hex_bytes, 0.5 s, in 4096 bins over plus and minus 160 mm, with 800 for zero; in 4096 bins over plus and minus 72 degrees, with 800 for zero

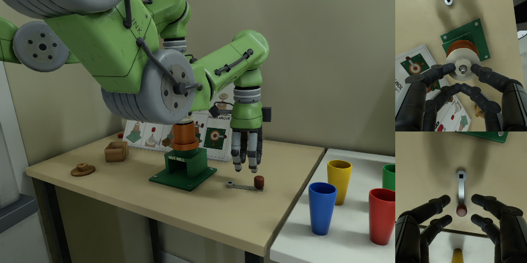R 102 289 659, 0 100 1, 34 -1 94, 31, tips 18 -24 146, 18 24 147, -18 24 147, -18 -23 146. L -58 182 781, 0 100 0, -83 0 -56, 22, tips 18 21 146, 18 -16 146, -18 -6 146, -18 5 146. Base. Camera 1160, -2 30 95, 100 6 0

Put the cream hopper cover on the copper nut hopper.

800800800800800800BFA8008008008008008008008008008008008007FF802878800800800F26800800800800800800800800800800800800800800800
